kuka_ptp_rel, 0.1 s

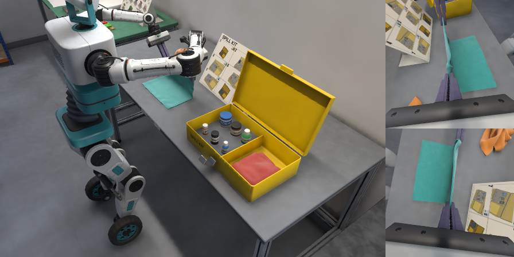R joints 96 36 -100 91 100 -69 -38, 520 -115 129, 8 24 -97, 100 1 8, 3. L joints 77 50 -85 88 112 -60 -62, 523 134 106, 6 -62 -79, -100 0 -8, 4. Torso joints 362. Base. Camera -256 -1285 994, 42 63 -65, 83 -56 -1

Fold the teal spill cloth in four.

R: PTP_REL {A1 0.21, A2 2.76, A3 -0.81, A4 6.69, A5 -4.72, A6 2.41, A7 4.67}
R: GRIP(1.3)
L: PTP_REL {A1 -0.84, A2 2.94, A3 -0.33, A4 5.29, A5 -3.07, A6 3.45, A7 1.59}
L: GRIP(0.0)
